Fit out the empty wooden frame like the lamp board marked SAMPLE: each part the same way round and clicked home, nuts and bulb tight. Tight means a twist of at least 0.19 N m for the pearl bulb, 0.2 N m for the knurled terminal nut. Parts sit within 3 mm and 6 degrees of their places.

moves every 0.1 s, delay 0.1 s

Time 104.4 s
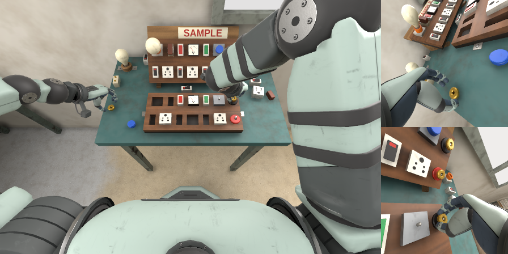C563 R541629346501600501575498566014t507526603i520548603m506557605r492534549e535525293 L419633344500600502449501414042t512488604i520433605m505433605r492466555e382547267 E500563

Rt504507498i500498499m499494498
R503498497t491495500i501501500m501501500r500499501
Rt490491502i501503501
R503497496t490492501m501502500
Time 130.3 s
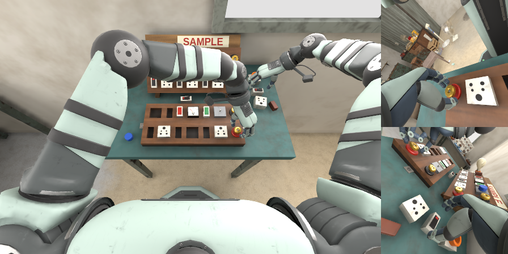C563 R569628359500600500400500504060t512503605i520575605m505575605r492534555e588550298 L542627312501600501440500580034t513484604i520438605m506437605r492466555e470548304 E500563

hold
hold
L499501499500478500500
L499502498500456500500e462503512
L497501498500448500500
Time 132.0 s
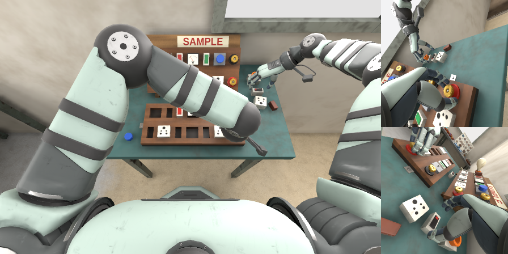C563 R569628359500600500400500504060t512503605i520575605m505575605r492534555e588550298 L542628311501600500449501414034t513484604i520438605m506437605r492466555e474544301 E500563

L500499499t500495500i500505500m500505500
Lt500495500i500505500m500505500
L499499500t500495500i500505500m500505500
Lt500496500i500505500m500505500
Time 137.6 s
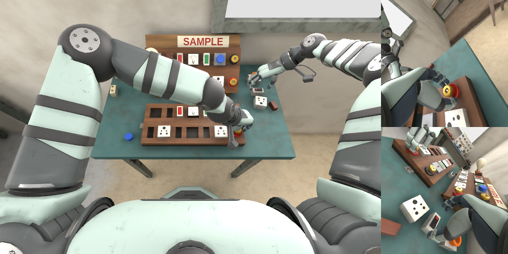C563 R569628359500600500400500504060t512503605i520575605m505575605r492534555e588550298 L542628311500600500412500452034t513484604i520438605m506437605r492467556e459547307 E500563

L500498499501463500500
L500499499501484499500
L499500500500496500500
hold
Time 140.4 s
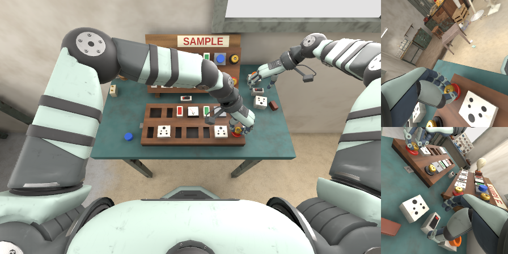C563 R569628359500600500400500504060t512503605i520575605m505575605r492534555e588550298 L542628312501600500409501541016t519475604i519445605m504449605r492466549e458549308 E500563

L498499496500526501500
L498499496500519501500t493479492i499516495m501505498r500499499
L497499496500517500500
L497499496500516500500
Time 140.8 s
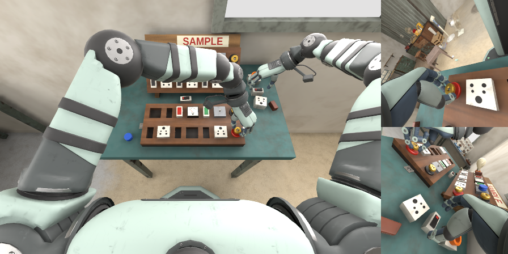C563 R569628359500600500400500504060t512503605i520575605m505575605r492534555e587550298 L542627312501600501433500575016t514475604i520443605m504451604r492465547e468549305 E500563

L496499496499516501500t502481493i497520494m500506498r499499500
L495499496500512501500t510483493i497517495m500508496
L494498497500505501500m500507496
Lt511484494i497516495m499507496
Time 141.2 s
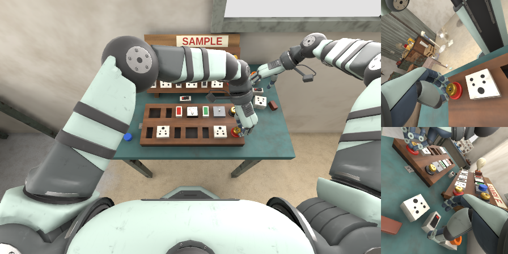C563 R569628359500600500400500504060t512503605i520575605m505575605r492534555e586550298 L542628312502600501452500588003t504466601i520446606m505456603r491464547e473550302 E500563

Li498517495
hold
Lt510487496i498514495m500503498r501500501
Lt509501501i499503498m501493501r501501504
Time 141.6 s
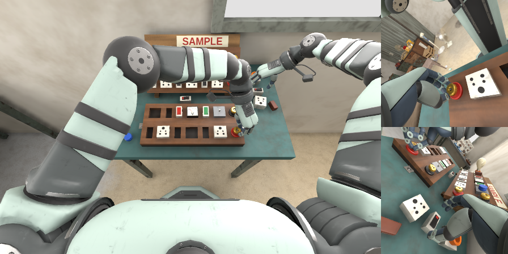C563 R568628359500600500400500504060t512503605i520575605m505575605r492534555e587550298 L542627312502600501452501588002t504467601i521447606m504457603r491464547e474550302 E500563

L493498498t509514503i500493499m500483503r501502508
Lt509517503i500491499m501481503r500502507
L495498498t510516502i499491499m501483502
L498498499i499495500m501493500
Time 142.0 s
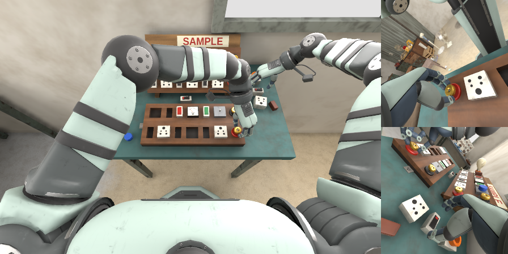C563 R569628359500600500400500504060t512503605i520575605m505575605r492534555e588550298 L542627312501600500452500588031t512482604i520438605m505438606r492466555e474549303 E500563

Lt501502500i500499500m501499500r500500501
Lt499499500
hold
Lt499499500
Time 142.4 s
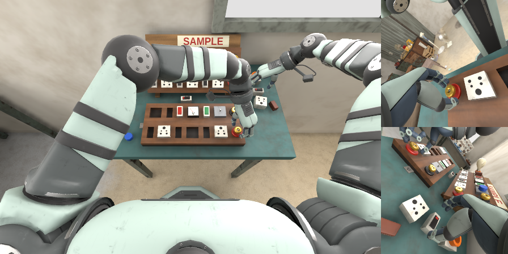C563 R569628359500600500400500504060t512503605i520575605m505575605r492534555e588550298 L542627312501600500452500588035t513485604i520437605m506437605r492466555e474549303 E500563

hold
L499495499
L499490499500499500500
L499490498500483500500
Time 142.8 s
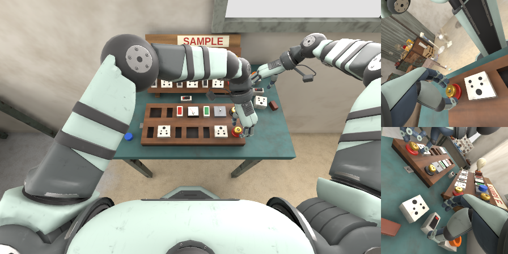C563 R569628359500600500400500504060t512503605i520575605m505575605r492534555e588550298 L542625312501600500451500587034t513484604i520437605m506437605r492466556e474549303 E500563

L498495498500461500500e460497513
L497497498500448500500e451502515
L497498498500445500500
L499499499501444500500
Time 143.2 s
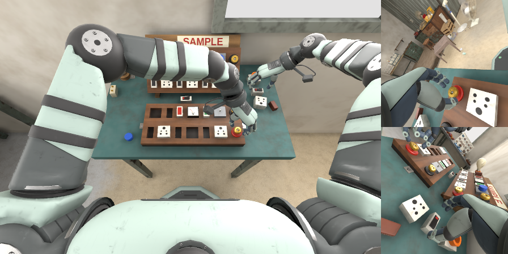C563 R569628359500600500400500504060t512503605i520575605m505575605r492534555e588550298 L542624311500600500411500546034t513484604i520437605m506437605r492466556e461547307 E500563

L501499499501443500500
L501499499500443499500e503496498
L500499499500445499500
L499501500500446500500
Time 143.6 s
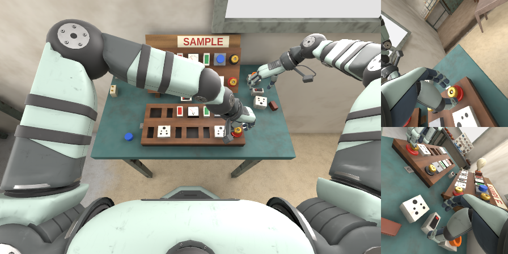C563 R569628359500600500400500504060t512503605i520575605m505575605r492534555e588550298 L542624311500600500410500457034t513484604i520437605m506437605r492466556e457545307 E500563

L500503500501446500500e553494484
L501506499501457499500
L501509499501478499500
L498508500
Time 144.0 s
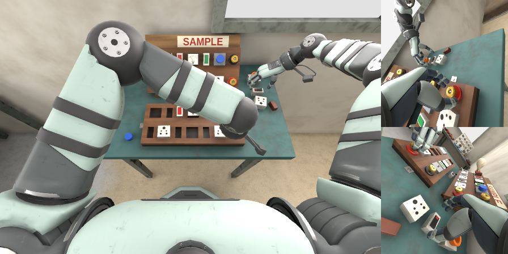C563 R569628359500600500400500504060t512503605i520575605m505575605r492534555e587550298 L542626311501600501447501415034t513484604i520437605m506437605r492466556e471543302 E500563

L497504500
hold
hold
hold
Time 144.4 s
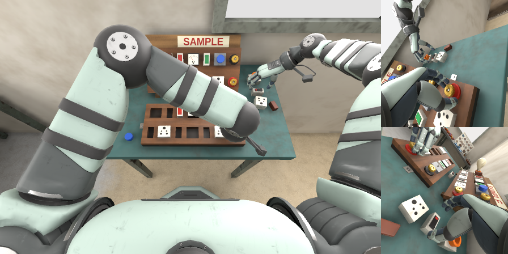C563 R569628359500600500400500504060t512503605i520575605m505575605r492534555e588550298 L542628311501600501449501414034t513484604i520437605m506437605r492466556e474544301 E500563

hold
hold
L500499500
hold
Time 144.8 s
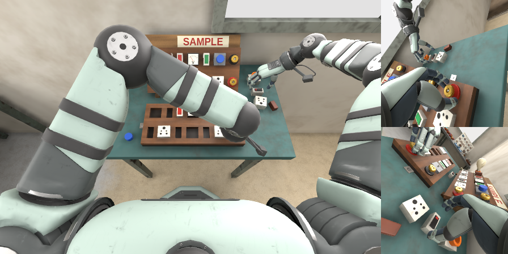C563 R569628359500600500400500504060t512503605i520575605m505575605r492534555e588550298 L542628311501600501449501414034t513484604i520437605m506437605r492466556e474544301 E500563

hold
hold
Lt500497500i500503500m500504500
Lt500495500i500504500m500506500
Li500504500
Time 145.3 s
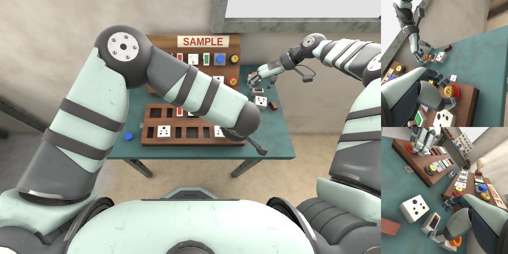C563 R569628359500600500400500504060t512503605i520575605m505575605r492534555e588550298 L542628311501600501449501414031t513483604i520439605m506439606r492466556e474544301 E500563

Lt500496500i500504500m500506500
Lt500496500i500504500m500506500
L499500499500503500500t500496500i500504500m500506500
L498500499500519501500t500501500i500504500m500500499
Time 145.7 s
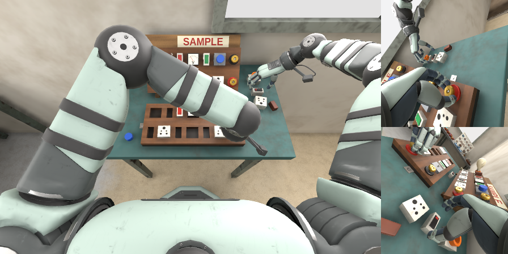C563 R569628359500600500400500504060t512503605i520575605m505575605r492534555e588550298 L542628312501600501447501415021t513479605i520444605m506445606r492466556e473544301 E500563

L498500499500537501500t500501500i500504500
L498500499499546500500i500504500e454510517
L498499499499548499500t500494499i499502500m500505499
L499499499500548499500t501483496i498506498m499509498r500500498
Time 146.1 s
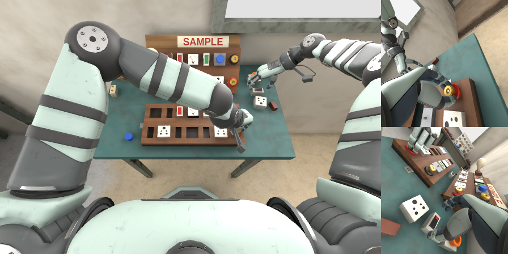C563 R569628359500600500400500504060t512503605i520575605m505575605r492534555e588550298 L542628312500600500412500452022t513480605i521446606m506444605r492466556e461546306 E500563

L499499499500547499500t502476492i498512496m499513496
L500499498500548500500t501476491i498514495m499512495r500500497
L500499497500545500500m500510496e511506500
L499499497500529499500t495477491i498515495r500500498
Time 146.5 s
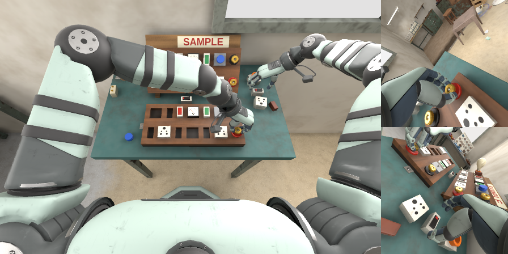C563 R569628359500600500400500504060t512503605i520575605m505575605r492534555e588550298 L542628312500600501402500519015t520475604i520445606m504450604r492466553e455548308 E500563

Lt491478491m501506496r500500498
Lt488478491r500500498
L498499498500500500500
Lt487479491m501508496r500500498
